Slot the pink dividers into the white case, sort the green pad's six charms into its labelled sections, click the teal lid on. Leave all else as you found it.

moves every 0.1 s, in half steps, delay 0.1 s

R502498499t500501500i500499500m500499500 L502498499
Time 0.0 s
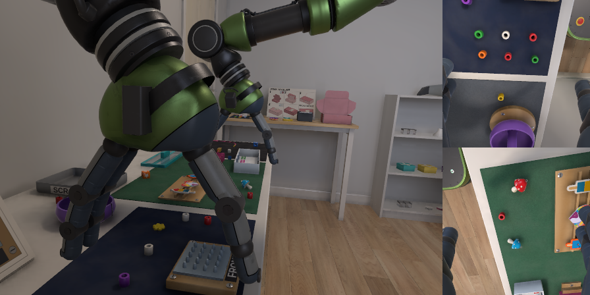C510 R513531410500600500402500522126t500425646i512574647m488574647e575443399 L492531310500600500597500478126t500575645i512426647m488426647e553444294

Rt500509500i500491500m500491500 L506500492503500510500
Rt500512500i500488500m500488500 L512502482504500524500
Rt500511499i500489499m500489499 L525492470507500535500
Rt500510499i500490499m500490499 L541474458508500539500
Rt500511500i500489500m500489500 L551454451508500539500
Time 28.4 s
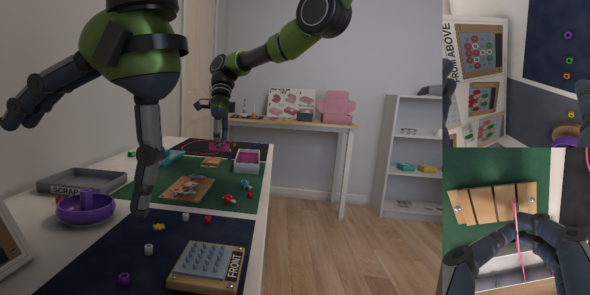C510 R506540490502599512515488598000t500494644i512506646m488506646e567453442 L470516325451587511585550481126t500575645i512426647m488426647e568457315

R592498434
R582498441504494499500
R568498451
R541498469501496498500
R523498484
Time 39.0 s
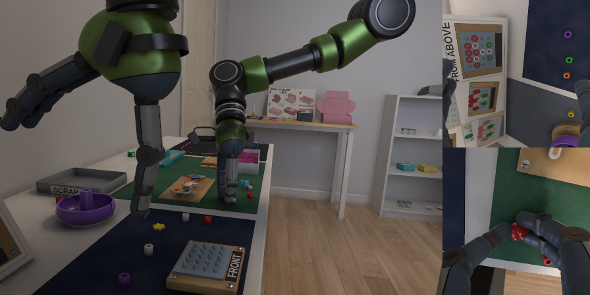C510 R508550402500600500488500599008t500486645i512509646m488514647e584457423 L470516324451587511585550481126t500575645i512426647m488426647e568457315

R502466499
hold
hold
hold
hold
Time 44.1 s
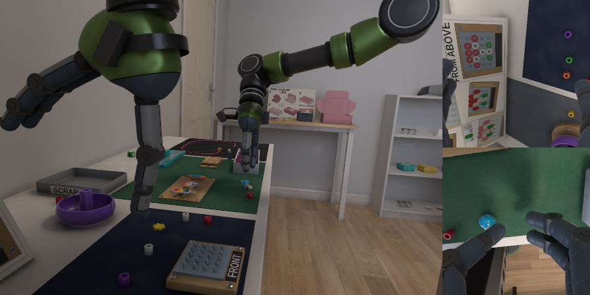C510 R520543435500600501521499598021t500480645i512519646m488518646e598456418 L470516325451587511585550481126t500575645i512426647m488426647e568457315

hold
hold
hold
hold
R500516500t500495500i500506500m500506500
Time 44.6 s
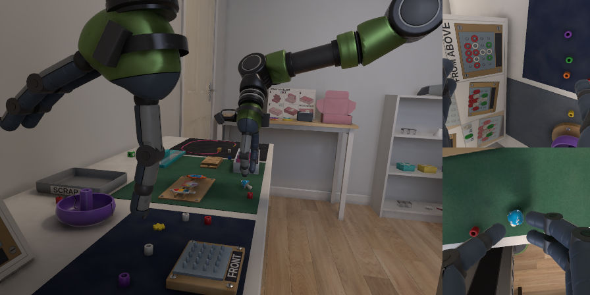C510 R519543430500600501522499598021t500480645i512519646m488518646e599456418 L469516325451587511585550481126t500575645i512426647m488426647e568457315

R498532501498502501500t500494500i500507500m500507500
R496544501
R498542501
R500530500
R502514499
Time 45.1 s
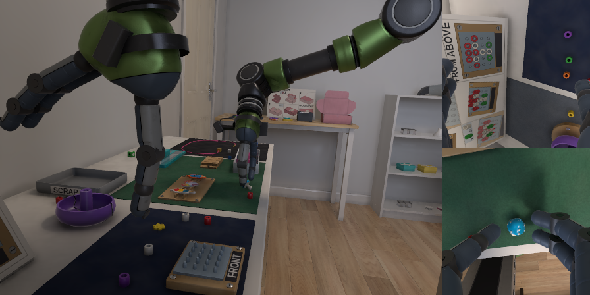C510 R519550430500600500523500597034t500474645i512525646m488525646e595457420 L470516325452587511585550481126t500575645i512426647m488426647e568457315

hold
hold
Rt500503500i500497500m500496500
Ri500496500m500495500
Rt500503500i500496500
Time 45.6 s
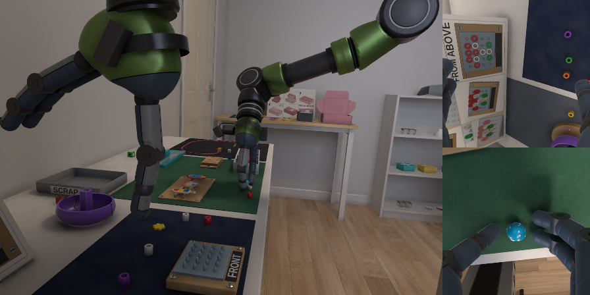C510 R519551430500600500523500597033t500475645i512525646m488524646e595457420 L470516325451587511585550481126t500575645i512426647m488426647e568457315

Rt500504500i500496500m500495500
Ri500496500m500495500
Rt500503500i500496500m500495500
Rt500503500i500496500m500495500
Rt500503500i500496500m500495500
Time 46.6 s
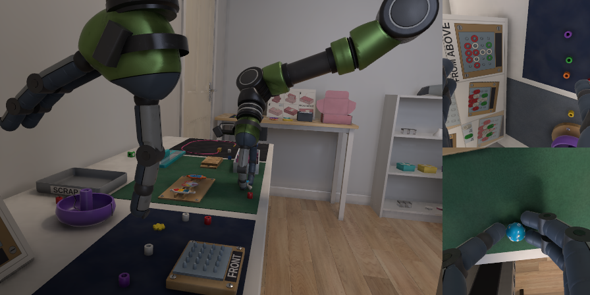C510 R519551430500600500523500597017t500480646i512512647m488517647e595457420 L470516325451587511585550481126t500575645i512426647m488426647e568457315

Ri500494500
Rt500502499i500498499m500498499
Rt500506498i500497498m500495498
Rt500504500i500497500m500496500
Rt500499500i500501500m500501500
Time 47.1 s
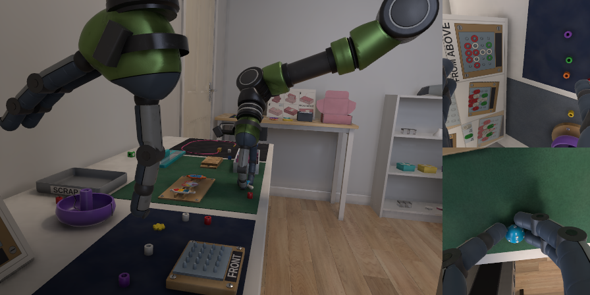C510 R519551430500600500523500597011t500482645i512506646m488515646e595457420 L470516325451587511585550481126t500575645i512426647m488426647e568457315

Rt500502499i500499499m500498499
Rt500506498i500496498m500495498
R502498499t500508497i500495498m500493498
R502490499t500506498
R502482499t500506498i500497499m500492498
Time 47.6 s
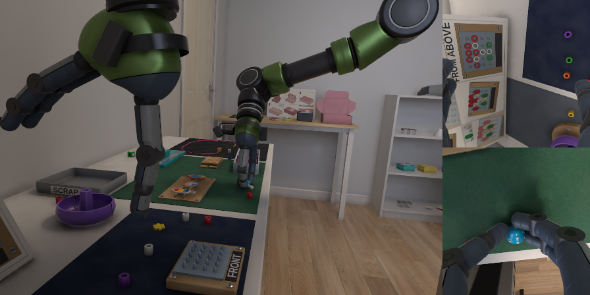C510 R519551430500600500523500597008t500484644i512503645m488515646e595457420 L470516325451587511585550481126t500575645i512426647m488426647e568457315

R502468499m500492497
R502460499
R502466499m500492497
hold
hold
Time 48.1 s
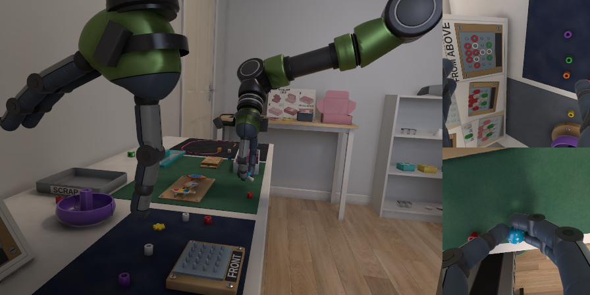C510 R519545430500600500523500597007t500484644i512502645m488515646e598456419 L470516325451587511585550481126t500575645i512426647m488426647e568457315

hold
hold
R502494524
R501488551
R501480584500502500500
R502476603502504499500
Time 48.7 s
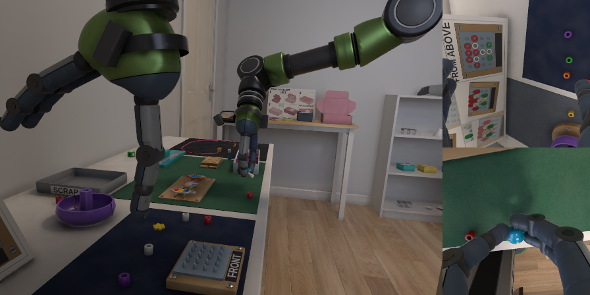C510 R519544434500600500523500597007t500484644i512502645m488515646e595457419 L470516324451587511585550481126t500575645i512426647m488426647e568457315

R504476617502504499500
R503480621502504499500
R503486623502504499500
R501490624502504499500
R502496626502504499500
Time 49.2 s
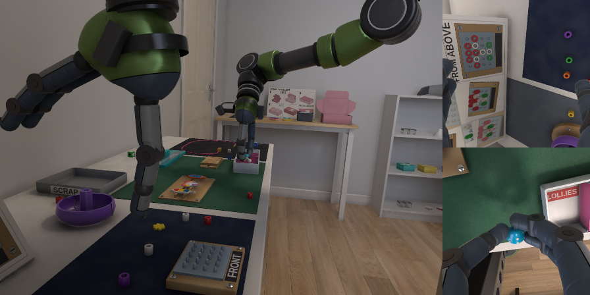C510 R519540456499600500525500597007t500484644i512502645m488515646e588457422 L470516325451587511585550481126t500575645i512426647m488426647e568457315

R503500623501504498500
R504508609501504498500
R502514588502504499500
R502524555
R501530529502502499500
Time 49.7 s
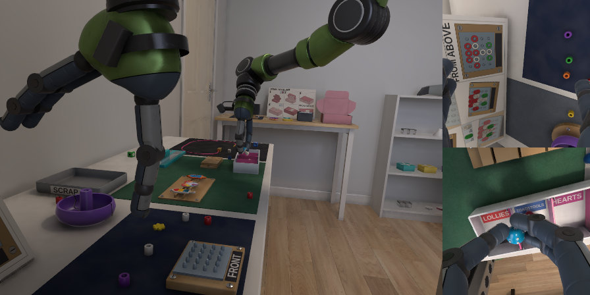C510 R520541482500600500528500596007t500484644i512502645m488515646e576456436 L470516325451587511585550481126t500575645i512426647m488426647e568457315

R502524508
R502514499
hold
hold
hold
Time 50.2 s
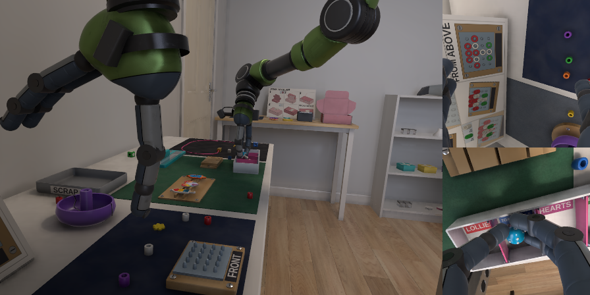C510 R520545484500600501529499596007t500484644i512502645m488515646e574455438 L470516325451587511585550481126t500575645i512426647m488426647e568457315

Rt500503499i500499500m500496498
Rt500501500i500500501m500499500
Rt500498500i500502500m500501500
Rt500497500i500504500m500503500
Rt500497500
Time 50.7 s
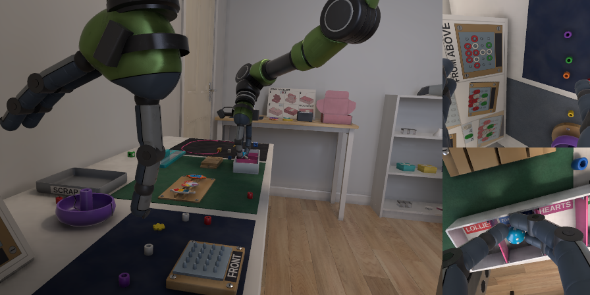C510 R520545484500600501529499596010t500482645i512502644m488517646e574455438 L470516325451587511585550481126t500575645i512426647m488426647e568457315

hold
Rt500501500i500504501m500500499
Rt500503500m500499500
R502490499i500504502
R502478499
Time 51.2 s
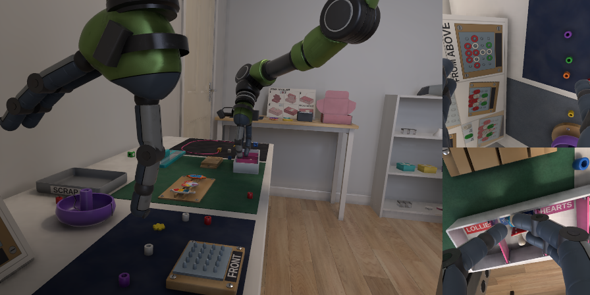C510 R520545484500600501529499596012t500483645i512506644m488517646e574455438 L470516325451587511585550481126t500575645i512426647m488426647e568457315

R502472499i500504501
Rt500499500i500510501m500501500
Rt500498501
Ri500507501
hold
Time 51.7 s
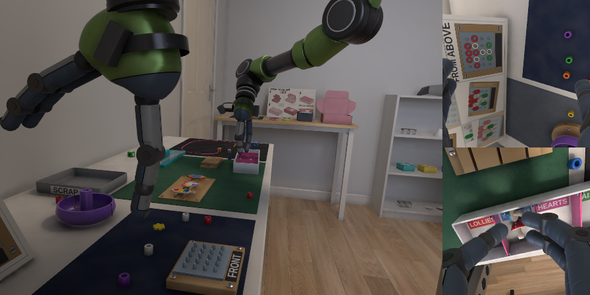C510 R520542484500600501529499596018t500482645i512516646m488518646e575456437 L470516325451587511585550481126t500575645i512426647m488426647e568457315

Rt500499500i500502500
Rt500499500i500502500
Rt500491503i500509503m500508503
Rt500474505i500526505m500526505
Rt500458503i500544503m500544503
Rt500459498i500545497m500545497
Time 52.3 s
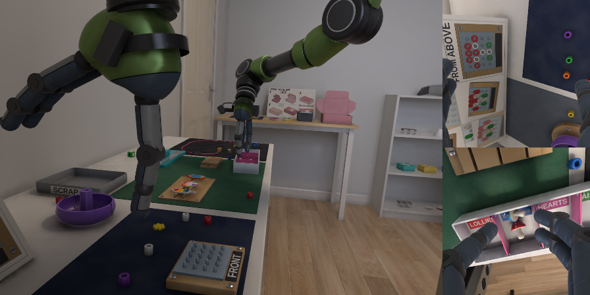C510 R520542484500600501529499596069t500456651i512543652m488543652e575456437 L470516325451587511585550481126t500575645i512426647m488426647e568457315

Rt500469495i500531495m500531495
hold
Ri500506498m500506498
hold
R498498494t500503499i500497499m500497499
R481500468500498500500t500511500i500489500m500488500
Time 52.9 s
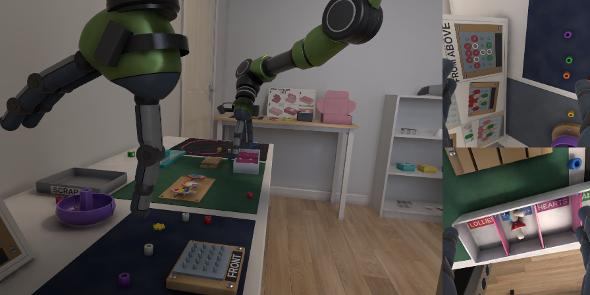C510 R520542484500600501529499596126t500426646i512573647m488574647e575456437 L470516325451587511585550481126t500575645i512426647m488426647e568457315

R463504437500496500500t500511500i500489500
R445508407500492500500t500511500i500489500m500489500
R434510389500492500500t500510499i500489499m500489499
R429510380499490502500t500510499i500489499m500489499
R429512378499492502500t500511500i500489500m500489500
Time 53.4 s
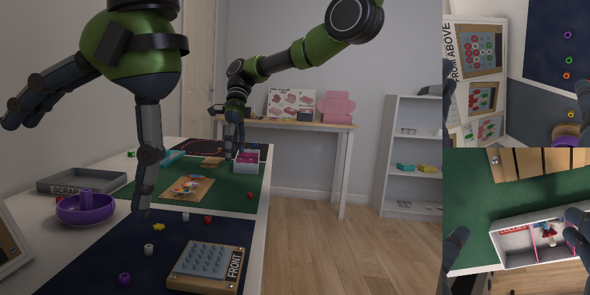C510 R512543471501600501526499597099t500441646i512557647m488557647e575456433 L470516325451587511585550481126t500575645i512426647m488426647e568457315

R429512378499492502500t500512498i500487496m500487496
R427512380499492502500t500512494i500487492m500487492
R431510388498492501500t500513488i500486486m500486486
R441508400498492501500t500512486i500488488m500488488
R461504432t500511490i500490493m500490493
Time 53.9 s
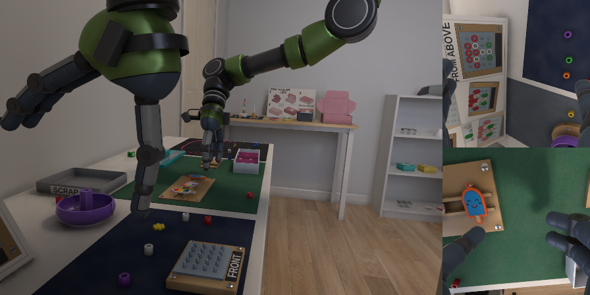C510 R495546445501600501519499598054t500463637i512534635m488534635e570456430 L470516325451587511585550481126t500575645i512426647m488426647e568457315

Rt500511495i500490497m500490497
Rt500509498i500494499m500494499
Ri500495500m500495500
Rt500501499i500498499m500498499
Rt500503499i500497499m500497499
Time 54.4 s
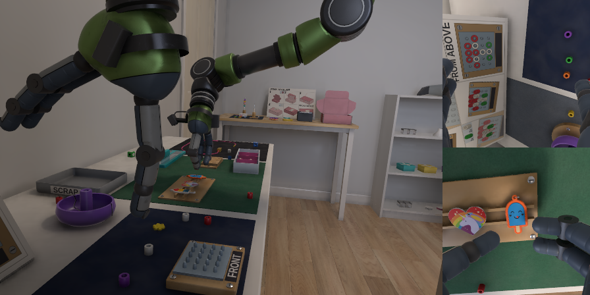C510 R491546438500600500518499598029t500476629i512523631m488523631e568455429 L470516325451587511585550481126t500575645i512426647m488426647e568457315

R496508501t500501500i500499500m500499500
R488522503499498502500t500503499i500498499m500498499
R486532504t500500501i500501501m500501501
R490534503
R496528501i500501501
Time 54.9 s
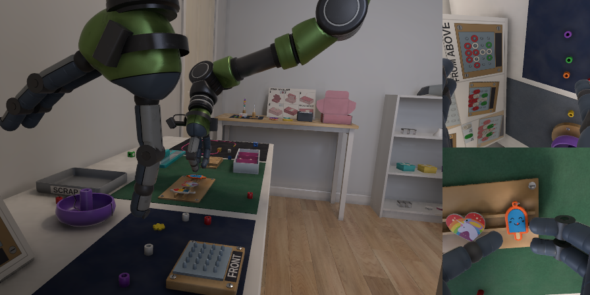C510 R489550439500600500517500599026t500478629i512521630m488521630e564454431 L470516324451587511585550481126t500575645i512426647m488426647e568457315

hold
hold
hold
hold
Rt500505500i500495500m500495500
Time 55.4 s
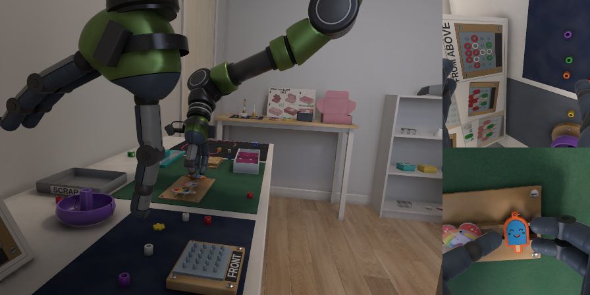C510 R489553439499600500517500599027t500477630i512522631m488522631e562454431 L470516325451587511585550481126t500575645i512426647m488426647e568457315

hold
Rt500505500i500495500m500495500
Rt500505500i500495500m500495500
Rt500505500i500495500m500495500
Rt500505500i500500499m500494500
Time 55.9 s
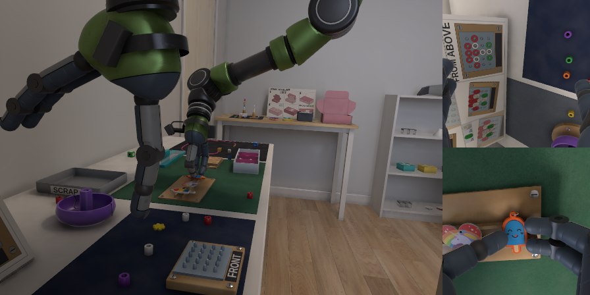C510 R488553439499600500517500599015t500484630i512516632m488516632e563454431 L470516325451587511585550481126t500575645i512426647m488426647e568457315

Rt500502498i500498498m500498498
Rt500504497i500496498m500496497
R502498499i500497499
R502490499
R502480499
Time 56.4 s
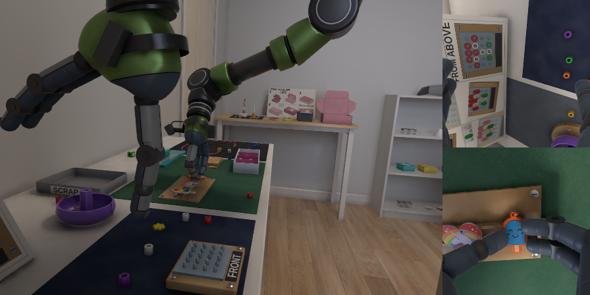C510 R488552439499600500517500599013t500484630i512513630m488517632e563454431 L470516325452587511585550481126t500575645i512426647m488426647e568457315

R504470499
R504470499
hold
hold
hold
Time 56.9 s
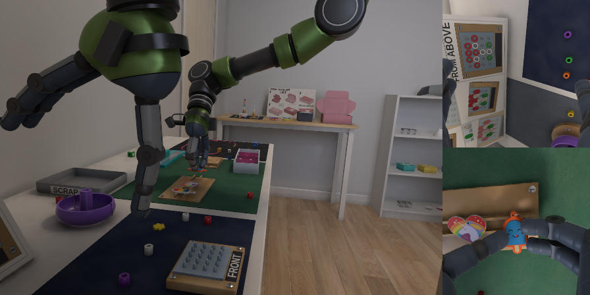C510 R489548439499600500517500599013t500484629i512513630m488517632e566455430 L470516325451587511585550481126t500575645i512426647m488426647e568457315

R500498500
hold
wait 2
R521492517
R541486537500498500500
R565482559502498499500
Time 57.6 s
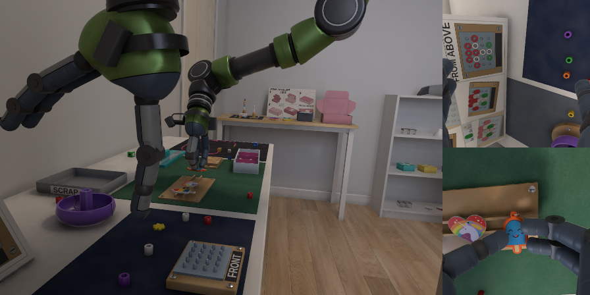C510 R490547440499600500517500599013t500484629i512513630m488517632e568455430 L470516325451587511585550481126t500575645i512426647m488426647e568457315

R581480574
R592482583501496498500
R596488589
R596496589501496498500
R595504587501496498500
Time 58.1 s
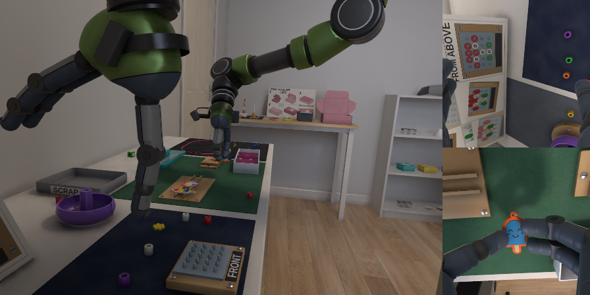C510 R507544456500600500515500599013t500484629i512513630m488517632e578457429 L470516325451587511585550481126t500575645i512426647m488426647e568457315

R584512577
R572518564
R548522541502498499500
R524520521
R508514506
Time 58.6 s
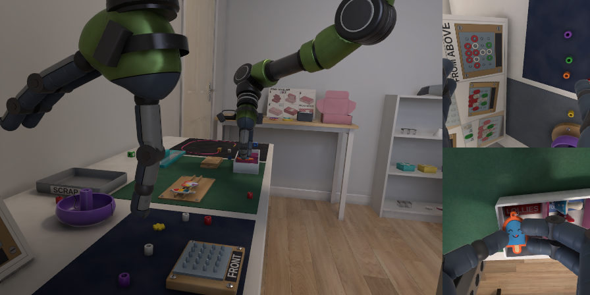C510 R522547469500600500513500599013t500484629i512513630m488517632e579457430 L470516325451587511585550481126t500575645i512426647m488426647e568457315

hold
R502502499
hold
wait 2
Rt500502499m500497499
Rt500501500m500499500
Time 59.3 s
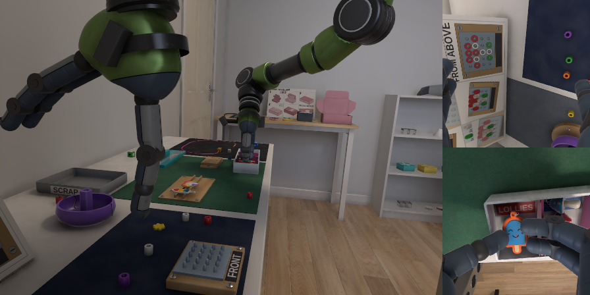C510 R523549470500600501512499599013t500484629i512513630m488517632e579457430 L470516325451587511585550481126t500575645i512426647m488426647e568457315

Rt500498500i500502500m500502500
Rt500497500i500503500m500503500
Rt500495500i500505500m500504500
Rt500497500i500505501m500502500
Rm500500499
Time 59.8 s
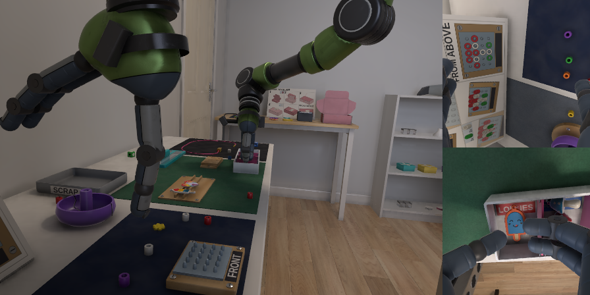C510 R523549470500600501512499599020t500481630i512516630m488520632e579457430 L470516325451587511585550481126t500575645i512426647m488426647e568457315

hold
R502496499
R502492499
R492486486
R477482460
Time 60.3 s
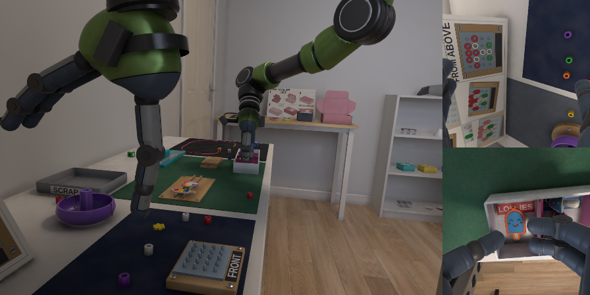C510 R522548470500600501513499599022t500480630i512519631m488519631e580457430 L470516325451587511585550481126t500575645i512426647m488426647e568457315

R460484432500502500500
R447490408
R438494396
R434498389498502501500
R431500388498504501500
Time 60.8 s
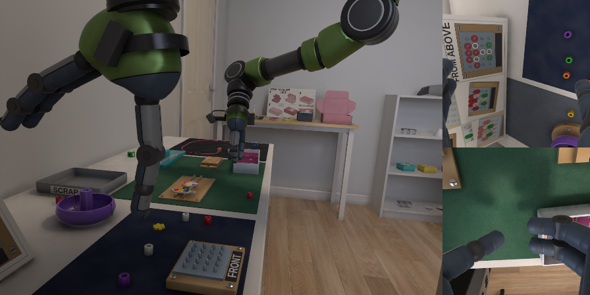C510 R511546452501600501513499599022t500480630i512519631m488519631e581457427 L470516325451587511585550481126t500575645i512426647m488426647e568457315

R431500388
R431500388
R432500390499502502500
R431500388499504502500
R433500387
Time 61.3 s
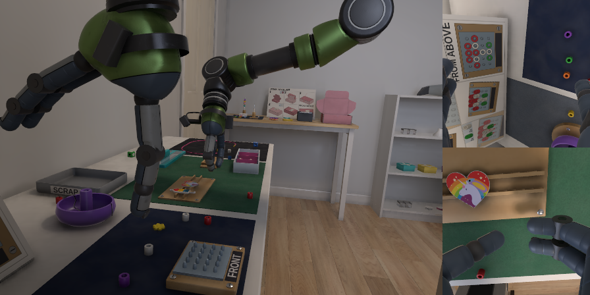C510 R498546432501600501515499599022t500480630i512519631m488519631e577457426 L470516325451587511585550481126t500575645i512426647m488426647e568457315

R434500391
R439500400498502501500
R453498421
R473498453
R491498480499502502500
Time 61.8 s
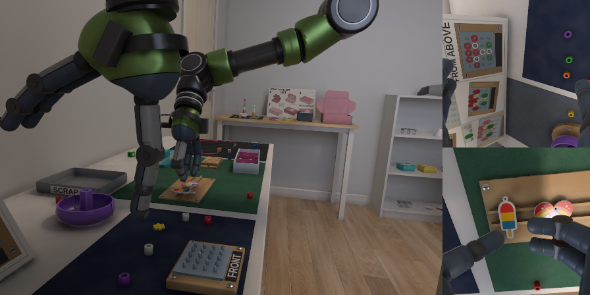C510 R484546411501600501517499599022t500480630i512519631m488519631e566455424 L469516324452587511585550481126t500575645i512426647m488426647e568457315

hold
hold
hold
R501516504
R499530504498498501500
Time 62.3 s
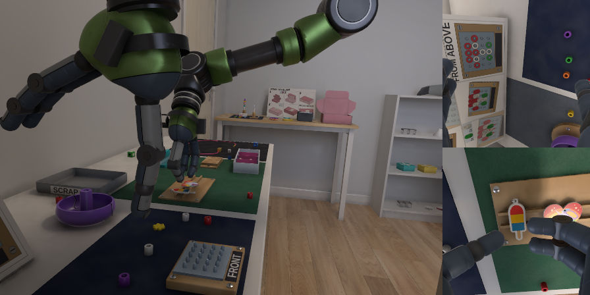C510 R484547410500600500518500598022t500480630i512519631m488519631e566455424 L470516325451587511585550481126t500575645i512426647m488426647e568457315

R499538504
R501532502
R502520499
hold
hold
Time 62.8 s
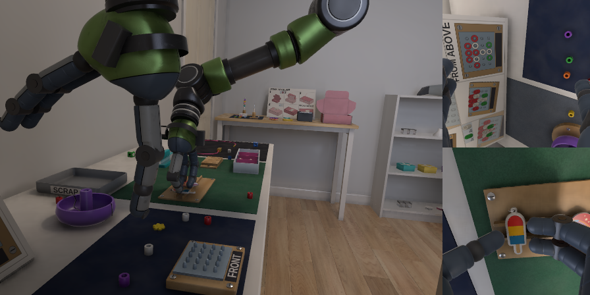C510 R484553410500600500517500599022t500480630i512519631m488519631e562454424 L469516325452587511585550481126t500575645i512426647m488426647e568457315

hold
hold
Rt500504500i500496500m500496500
Rt500505500i500495500m500495500
Rt500505500i500495500m500495500
Rt500505500i500495500m500495500
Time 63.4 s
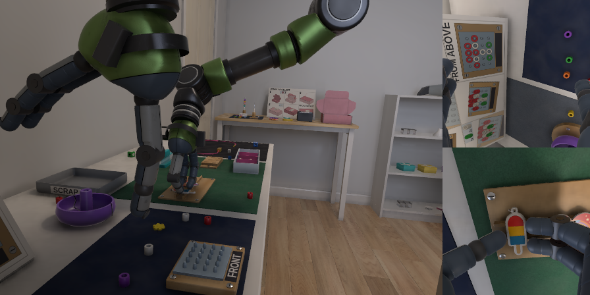C510 R484553410500600500517500599015t500484630i512515631m488516631e562454424 L470516324451587511585550481126t500575645i512426647m488426647e568457315

Rt500505500i500495500m500495500
Rt500505500i500499500m500495500
R502500501t500502499i500498499m500498499
Rt500504497i500497497m500497497
Rm500496497
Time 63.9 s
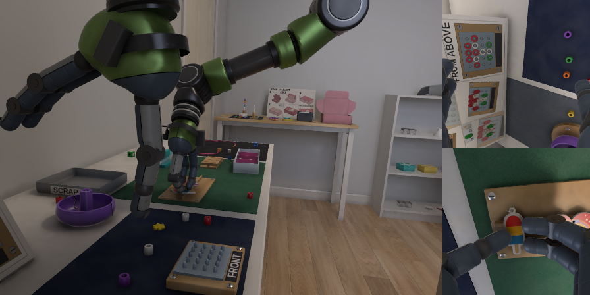C510 R484552410500600500517500599010t500486630i512514632m488514632e562454424 L470516324451587511585550481126t500575645i512426647m488426647e568457315

R502494501
R502486499m500497498
R502474499i500497499
R502468499
R502474499
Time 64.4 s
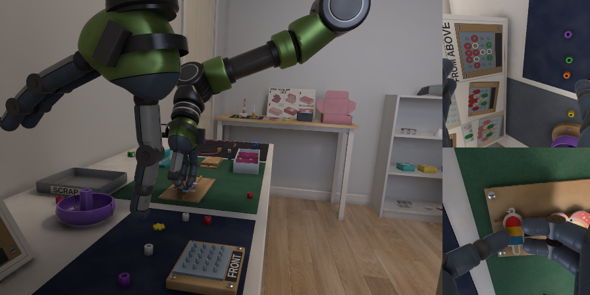C510 R484550411500600500517500599010t500486630i512514631m488514631e564455424 L470516325451587511585550481126t500575645i512426647m488426647e568457315

hold
hold
hold
hold
R520496530
R541494562
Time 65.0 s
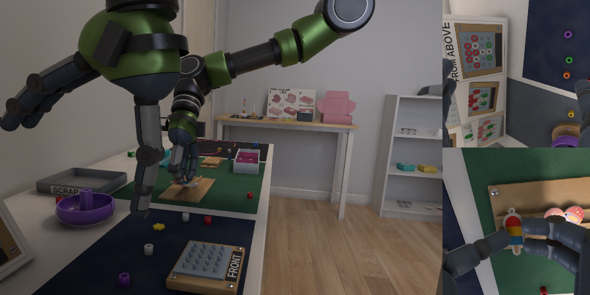C510 R484548411500600500517500599010t500486630i512514631m488514631e565455424 L469516324452587511585550481126t500575645i512426647m488426647e568457315

R561494592500498500500
R569492604
R572492609502496499500
R572492611
R572492611
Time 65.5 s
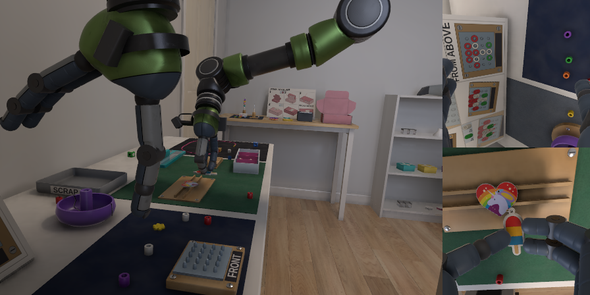C510 R498546432500600500515501599010t500486630i512514631m488514631e577457426 L470516325451587511585550481126t500575645i512426647m488426647e568457315

R573492613502498499500
R573492613
R573492613502496499500
R573492613
R572494609503496497500
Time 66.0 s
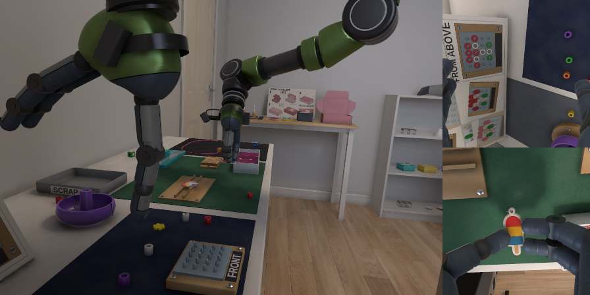C510 R513545455499600500514500599010t500486630i512514631m488514631e581457427 L470516325451587511585550481126t500575645i512426647m488426647e568457315

R562504595
R551516576
R533524547
R517524525
R506516509
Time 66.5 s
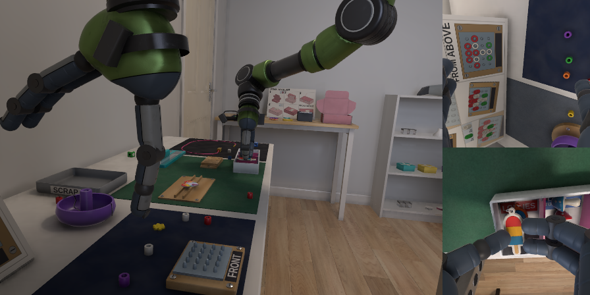C510 R523548470501600500513499599010t500486630i512514631m488514631e579457430 L470516325451587511585550481126t500575645i512426647m488426647e568457315

R502508501
hold
hold
hold
Rt500502499i500499500m500498500
Rt500501500i500499500m500499500
